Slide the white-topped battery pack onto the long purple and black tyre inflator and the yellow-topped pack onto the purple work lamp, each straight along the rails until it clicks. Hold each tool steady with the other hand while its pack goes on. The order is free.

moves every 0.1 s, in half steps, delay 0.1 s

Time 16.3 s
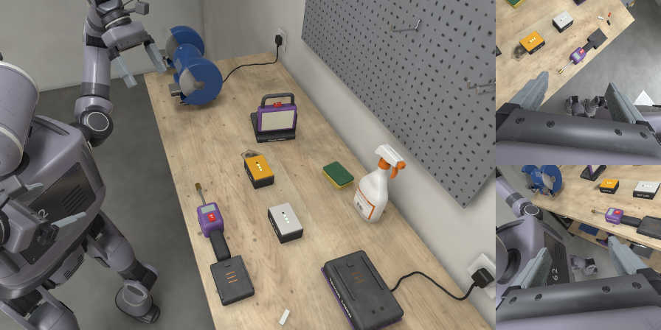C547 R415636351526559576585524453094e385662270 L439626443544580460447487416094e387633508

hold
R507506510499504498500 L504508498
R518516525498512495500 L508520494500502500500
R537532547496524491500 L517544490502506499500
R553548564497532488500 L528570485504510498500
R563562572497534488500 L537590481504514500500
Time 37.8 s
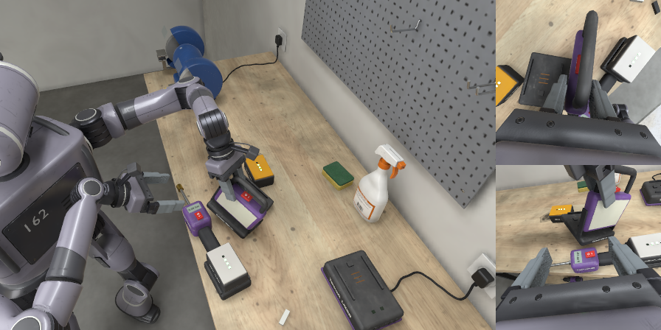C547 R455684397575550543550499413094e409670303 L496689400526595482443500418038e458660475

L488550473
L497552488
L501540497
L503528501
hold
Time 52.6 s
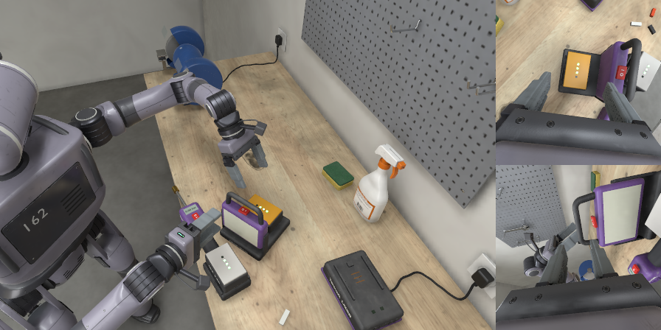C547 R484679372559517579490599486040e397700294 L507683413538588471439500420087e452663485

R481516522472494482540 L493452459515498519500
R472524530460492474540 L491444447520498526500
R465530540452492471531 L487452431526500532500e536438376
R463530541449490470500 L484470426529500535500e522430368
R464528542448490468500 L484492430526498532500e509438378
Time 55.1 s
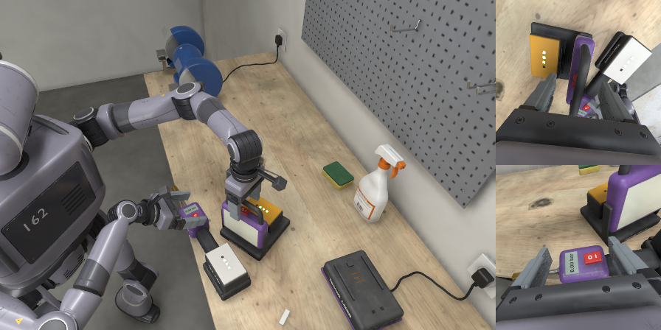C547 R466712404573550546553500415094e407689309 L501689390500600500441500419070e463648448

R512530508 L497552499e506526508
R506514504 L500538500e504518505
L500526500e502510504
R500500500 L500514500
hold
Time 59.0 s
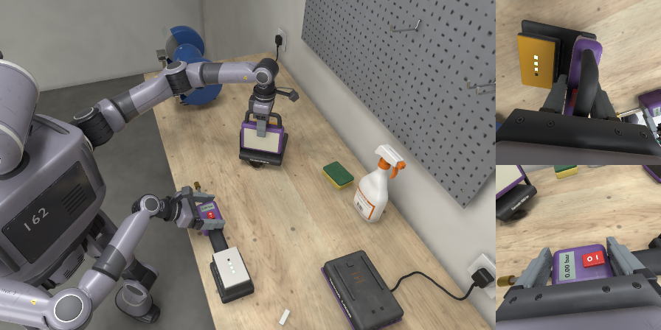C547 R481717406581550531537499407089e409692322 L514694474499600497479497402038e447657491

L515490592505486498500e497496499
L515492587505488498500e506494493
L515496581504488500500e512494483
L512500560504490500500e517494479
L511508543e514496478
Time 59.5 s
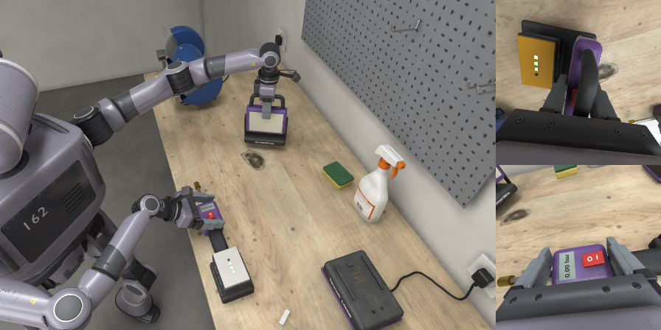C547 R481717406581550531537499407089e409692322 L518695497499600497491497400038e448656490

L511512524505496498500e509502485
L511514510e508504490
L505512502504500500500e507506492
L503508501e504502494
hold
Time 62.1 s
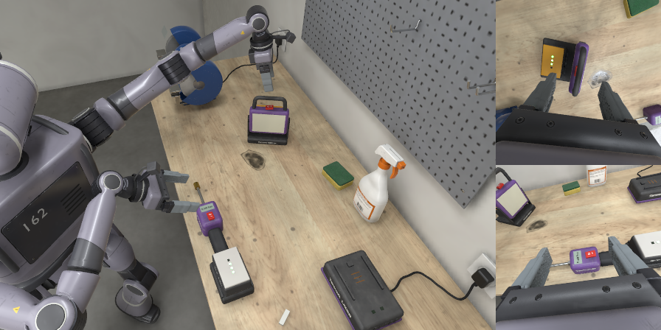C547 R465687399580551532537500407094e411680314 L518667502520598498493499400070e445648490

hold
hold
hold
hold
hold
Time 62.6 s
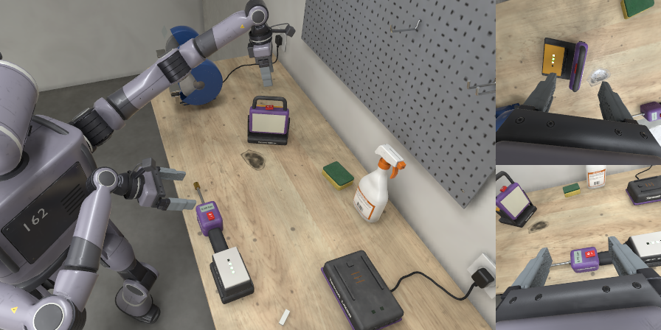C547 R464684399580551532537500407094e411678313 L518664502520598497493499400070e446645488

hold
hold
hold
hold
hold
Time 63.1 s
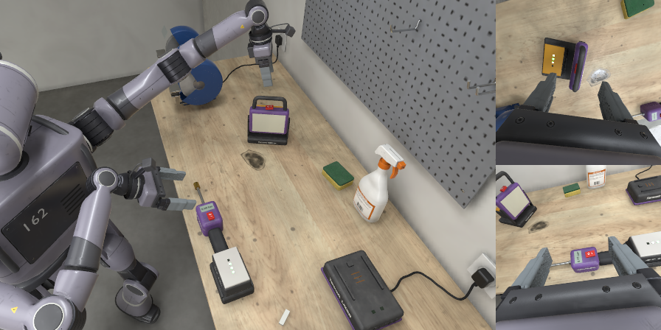C547 R464684399580551532537500407094e411678313 L518664502520598497493499400070e446645488

done
